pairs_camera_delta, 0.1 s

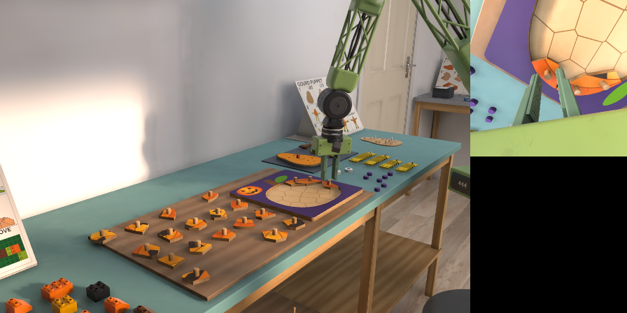R 293 73 1412, -1 96 28, -97 6 -23, 25. Base. Camera 497, 0 -96 -28

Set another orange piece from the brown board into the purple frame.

position x=-11 y=-5 z=-23 rotation rx=+0.0 ry=+3.0 rz=+0.8 | base forward=+0 left=+0 turn_left=+0.0
